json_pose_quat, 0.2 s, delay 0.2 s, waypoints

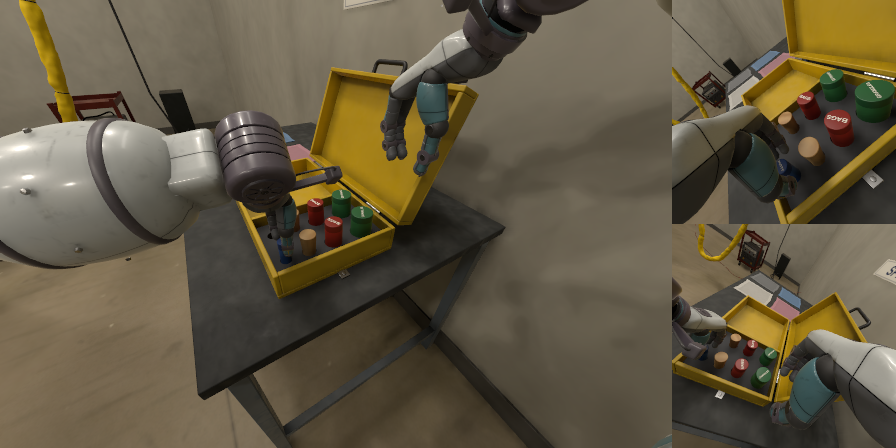R 565 -287 290, -1 0 -100, 100 1 -1, 49, tips 22 23 153, 30 92 154, 6 93 155. L 649 -69 105, -3 -1 -100, -100 2 3, 40, tips 22 -28 153, 30 -88 154, 5 -88 154. Base. Head -22 38. Camera 258 -32 440, 73 -29 -62, -37 -93 0
{"right": {"position": [0.565, -0.287, 0.290], "rotation": [0.002, -0.702, -0.712, 0.003], "gripper": 0.049, "thumb": [0.022, 0.023, 0.153], "index": [0.030, 0.092, 0.154], "middle": [0.006, 0.093, 0.155]}, "left": {"position": [0.649, -0.069, 0.105], "rotation": [0.016, 0.699, -0.715, -0.008], "gripper": 0.040, "thumb": [0.022, -0.028, 0.153], "index": [0.030, -0.088, 0.154], "middle": [0.005, -0.088, 0.154]}, "base": [0.000, 0.000, 0.000], "head": [-0.383, 0.663]}

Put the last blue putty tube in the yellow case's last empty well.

{"right": {"thumb": [0.021, 0.023, 0.153]}, "left": {"position": [0.646, -0.063, 0.167], "rotation": [0.015, 0.699, -0.715, -0.007], "thumb": [0.021, -0.027, 0.153], "index": [0.030, -0.089, 0.154], "middle": [0.006, -0.089, 0.154]}}
